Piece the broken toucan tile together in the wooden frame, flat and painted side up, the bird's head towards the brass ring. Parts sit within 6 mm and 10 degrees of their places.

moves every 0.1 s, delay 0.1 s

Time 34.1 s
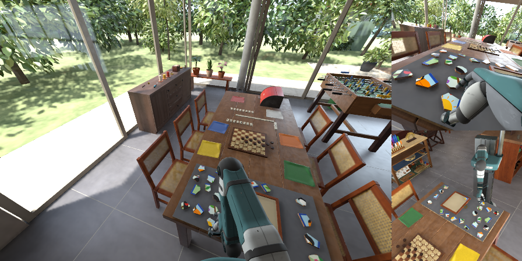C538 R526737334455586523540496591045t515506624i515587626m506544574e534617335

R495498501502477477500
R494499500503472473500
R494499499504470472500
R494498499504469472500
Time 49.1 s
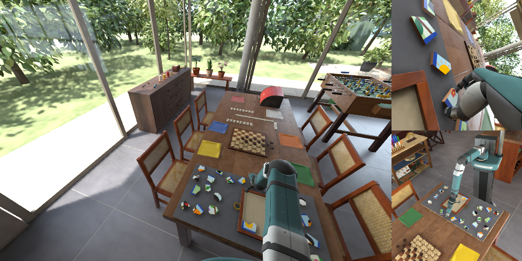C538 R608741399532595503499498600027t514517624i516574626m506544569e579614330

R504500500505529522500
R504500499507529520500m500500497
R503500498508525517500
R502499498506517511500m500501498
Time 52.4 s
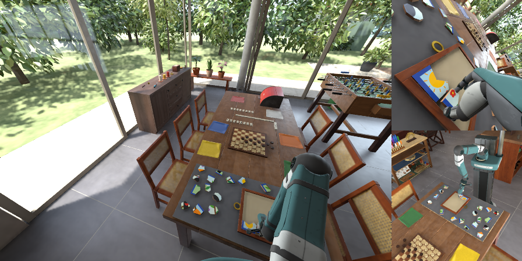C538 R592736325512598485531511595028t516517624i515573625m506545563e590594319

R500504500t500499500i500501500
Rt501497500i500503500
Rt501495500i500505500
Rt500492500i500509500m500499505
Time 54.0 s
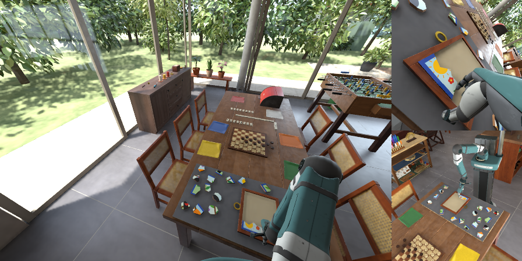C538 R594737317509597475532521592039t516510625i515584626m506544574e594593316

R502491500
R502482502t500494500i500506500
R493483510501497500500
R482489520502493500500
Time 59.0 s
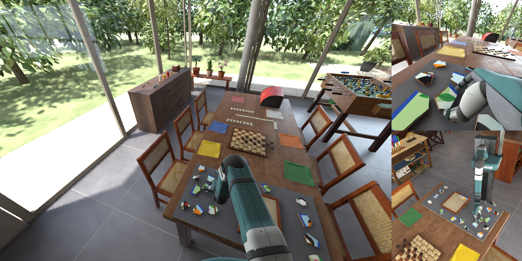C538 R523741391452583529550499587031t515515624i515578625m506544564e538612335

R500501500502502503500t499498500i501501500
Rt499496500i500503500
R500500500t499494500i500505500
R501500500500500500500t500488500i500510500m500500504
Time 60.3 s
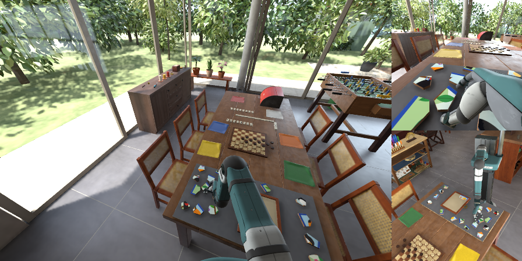C538 R523741391449579533553499585046t515505624i515587625m506543574e538614336

R497486500501489487500i500495500m500500501
R495494500502483480500t500505500i500494500m500500501
R493497501503476473500t500504500i500496500
R492498500503471468500t500504500
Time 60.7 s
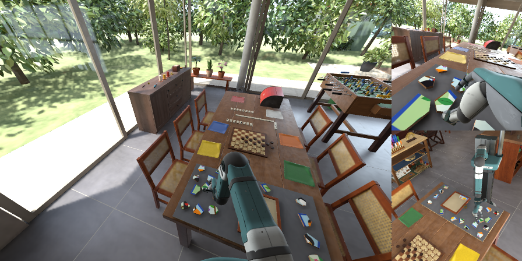C538 R522736391459587528539489592037t515510624i515581625m506543574e537608335

R491498499503468465500t501504500
R491499498504467465500t501502500i500497500m500500499
R491496498505467465500t500506500i500492500m500500497
R491494497505467466500t500502500i500498500m500500499
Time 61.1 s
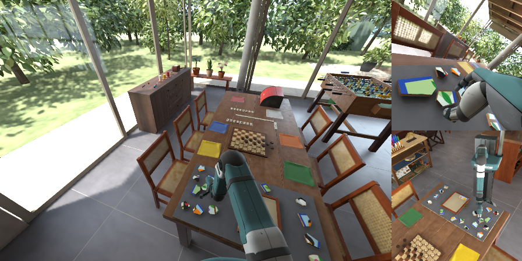C538 R520736391495597522486477596031t515515624i515578625m506543574e534605334

R492494496504468468500t499500500i500503500m500500501
R493495496504471470500t500498500
R494496497504477477500
R496498498503484484500
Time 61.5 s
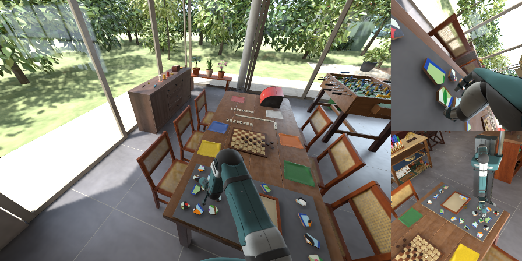C538 R518733390527590534437490577029t515516624i515577625m506543574e529602332

R498499499502491492500
R500499500500497497500
hold
R500500500
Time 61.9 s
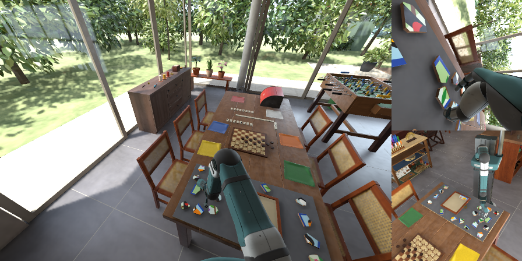C538 R518733389535584542425499566030t515516624i515578625m506543574e528601331

R500501501
R499509508499502501500
R499517514499503502500
R499519510
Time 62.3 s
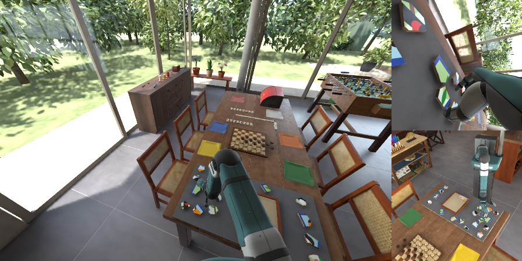C538 R517734391535585541425499567030t515516624i515578625m506543574e528602332

R499515504t500501500
R500510500500500500500t500505500i500496500m500500499
R500507500i500495500m499500500
Rt500505500i500495500m500500501
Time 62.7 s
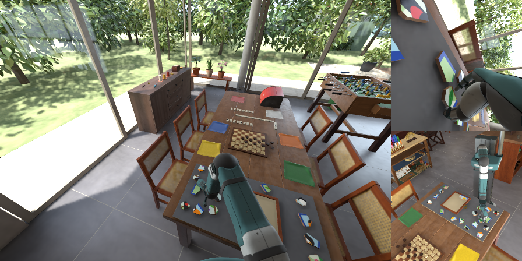C538 R517741393534585539427498568029t515517624i515577625m506543574e528609333

Rt500504500i500495500m500500501
Rt500504500i500495500
Rt500500499i500499500
Rt500504499i500496499m500500499
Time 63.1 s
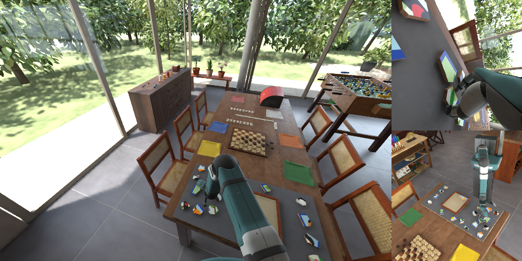C538 R517741394534585539427498568022t515521624i515572626m506543575e528610333

Rt501508498i501492498m500500497
Rt501510499i501491498
R500500500499501501500t500507499i500495499m500500497
R501499501495506505500t500504500i500497500m500500497
R502499503491512510500m500500497
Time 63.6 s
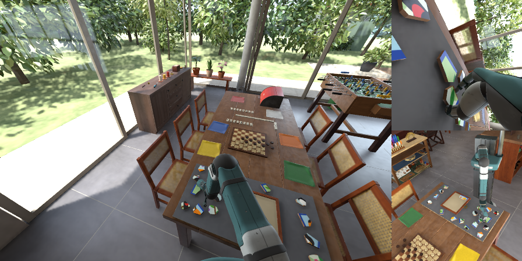C538 R517741394534586539427498568021t515522624i515571625m506543571e528610333

R503499504488520515500m500500497
R503498505487526519500m500500497
R504499505488529521500
R504499504491530521500t503505499i500494499
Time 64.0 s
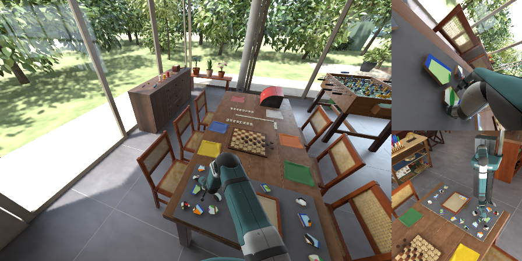C538 R518741394523596517448498585021t513522624i515572625m506544567e530608334

R505500502493530521500
R505500502496530522500t503506499m500501500
R505500502499530522500t501506499i501494499
R505500501501529522500i501493499m500501499
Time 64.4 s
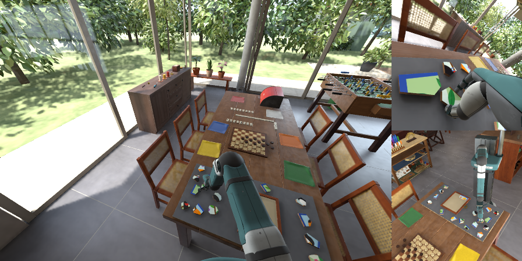C538 R518741395495600502490498599021t516522624i515572625m506544566e533608334

R506501499503528523500t500507499
R506502498505527524500m500500499
R505502498507523522500i501493499m500500499
R503502498507517517500t500505499i501494499
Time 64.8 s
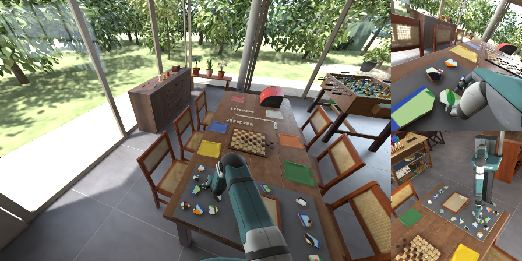C538 R519741395464592514532498595021t515522624i515571625m506545566e536610335

R502501500505509510500t500502500i500498500
R501501500t501499500i500501500m500500501
Rt501497500i500503500
R500500500500500500500t500495500i500505500
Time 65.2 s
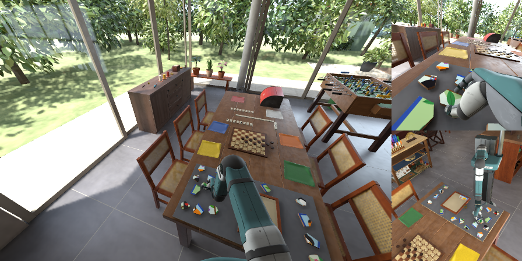C538 R520741395453584526546498589022t515521624i515572626m506545565e536614335

R500500500t500495500
Rt500496500
Rt500497500
hold
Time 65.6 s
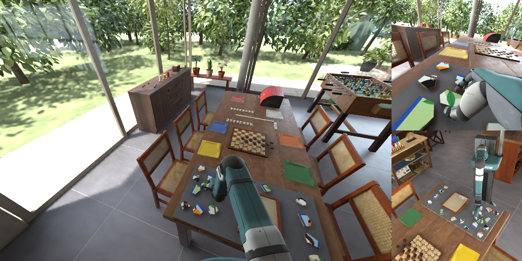C538 R520741395453584526546498589029t516517624i515577626m506545566e536614335

R500499500t500499500
R500497500t500494500i500506500m500500502
R500489500500498498500t500489500i500512500m500499505
R499483500500496495500m500499505
R498486500501490489500m500499505
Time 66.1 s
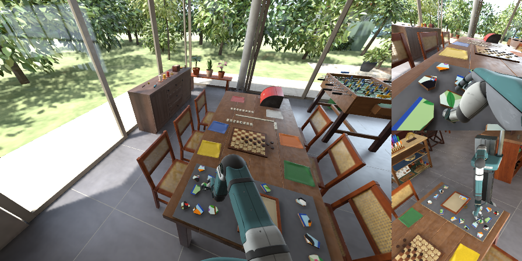C538 R520739395454585526546498589038t516511624i515583626m506544568e536612335

R496494500502483483500
R495498500503477476500m500500503
R494499499503472472500
R493499498504470470500
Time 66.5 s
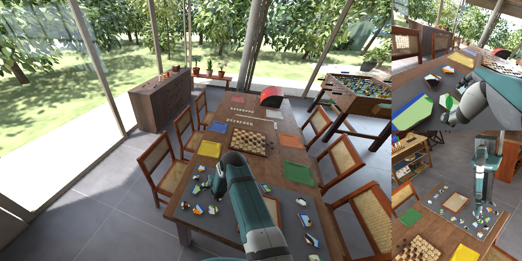C538 R519736395470593519522487597046t516505624i515589626m506543573e535607334

R492498498504469469500
R493496497505469469500
R493494496505469470500
R494494496505470472500
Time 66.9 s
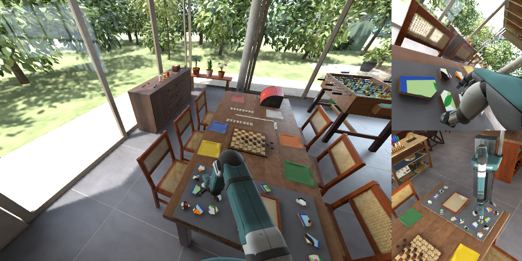C538 R518735394505598520471482594047t516505624i515589626m506543574e532604333

R494495496504473474500
R496496497503478480500
R498497497503485486500
R499498499502492493500
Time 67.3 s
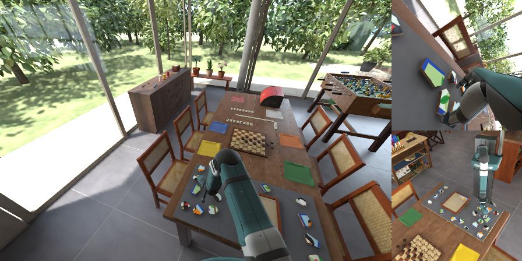C538 R517733393530590533433495574047t516505624i515589626m506543574e529601332

hold
hold
hold
R503510504500500499500
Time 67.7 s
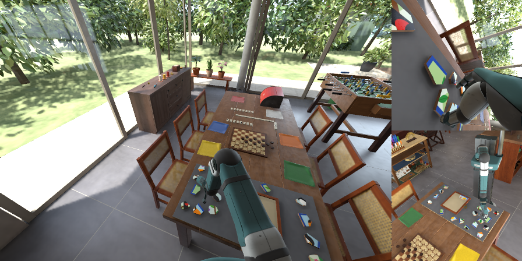C538 R516732393533587537428498569047t516505624i515589626m506543574e528601331

R506518507501500498500
R505520506
R502516502t499504501i500497500
R500511500
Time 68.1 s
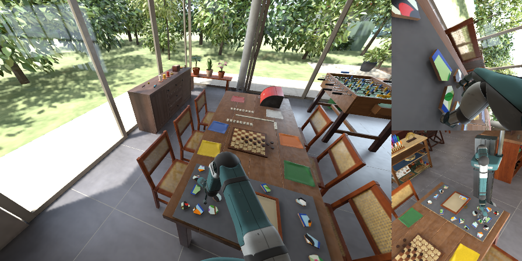C538 R518739395534586538428499569047t516505624i515589626m506543574e529607333

R500507500t499505500i500497500
Rt500502500i500497500
Rt500502500i500496500
Rt500503500
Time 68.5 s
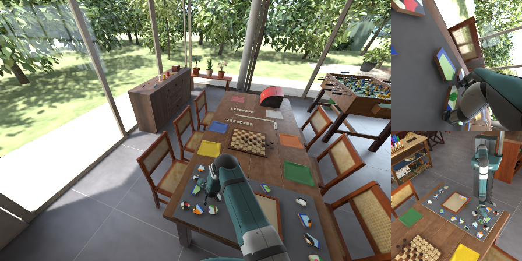C538 R518741395534586538428499569040t515509625i515585626m506543574e529610334

Ri500496500
Ri500496500
Rt501500500i500499500
Rt501504500i501496500m500500499
Rt501509499i501492499m500500497
Rt501510499i501490499
R500500500500501501500t501512499i501489499m500500497
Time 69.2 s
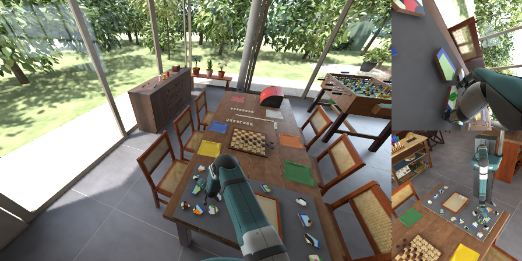C538 R518741395534586538428499569037t515511625i515581626m506543573e529610334

R500500501496506505500m500500497
R501499502492512509500m500500497
R502498503488519515500m500500497
R503499503487525519500
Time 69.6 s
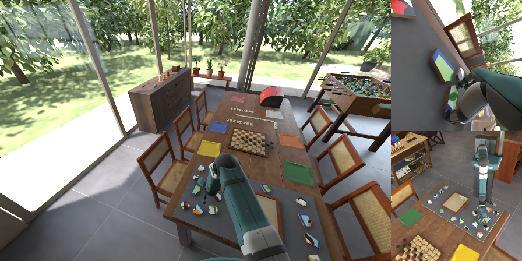C538 R518741396531590530434498575036t514512624i516581625m506544569e529609334

R503499503489527520500t503511499i500489499m500500497
R503499503491528520500
R503500502494529521500m500500497
R504500501496528521500
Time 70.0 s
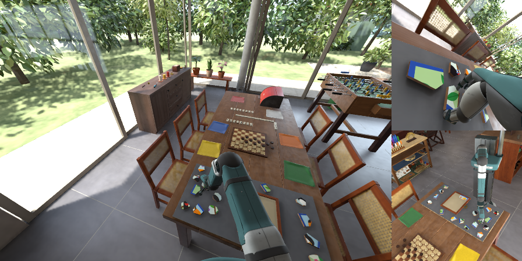C538 R518741396510599506467498595036t514512624i515581625m506544566e532608334

R504500500498524518500
R503499500499516512500m500501499
R499491500501493495500
R497481499502474481500
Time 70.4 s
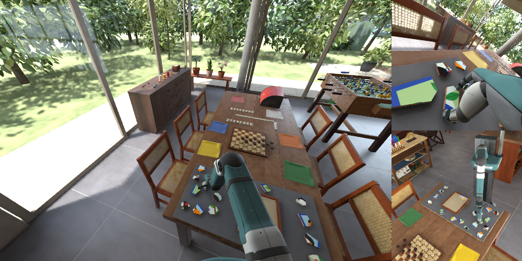C538 R519741396487599502501498600036t515512624i515581625m506544564e534608334

R504474493502478483500
R514473486500492492500
R527482476499502498500t499511499m500501499
R536493469499505499500
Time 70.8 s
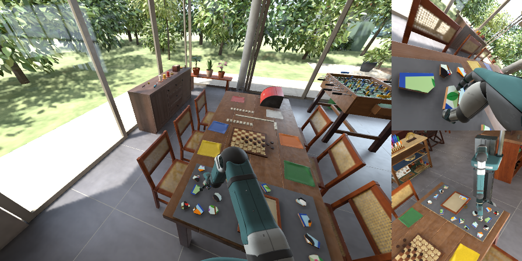C538 R522732393506600503476498597036t516512624i515581625m506545563e535598332

R539499465499506499500
R540500464498506498500
R541500465498507498500
R542500465498508499500
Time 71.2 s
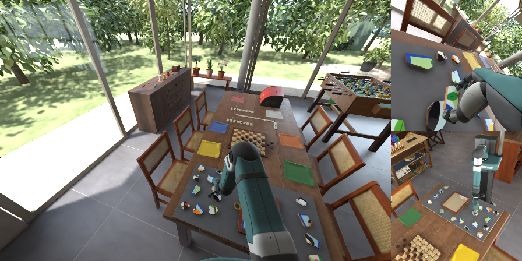C538 R537730379508600501484500599036t515512624i515581625m506545562e543591330

R542500465499508499500
R542500464499508498500
R542501464498509498500
R542501465498510499500
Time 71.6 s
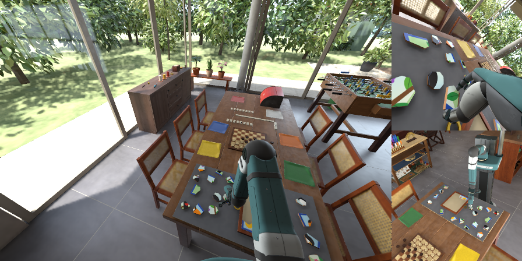C538 R554730364510600499495502600036t515512624i515581625m506545562e554589329

R542500465498511499500
R542500464498511499500
R542500464498512499500
R543500464498512499500
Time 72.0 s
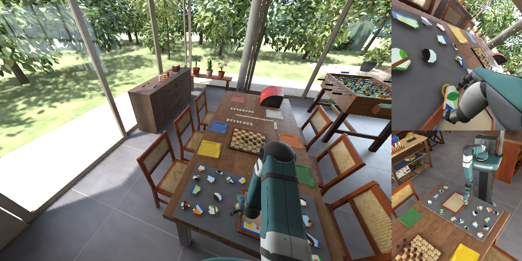C538 R571730349510599495511504599036t515512624i515581625m506545562e567588327

R543500464498513499500
R543500464498514499500
R540500466498513499500
R537501469498512499500
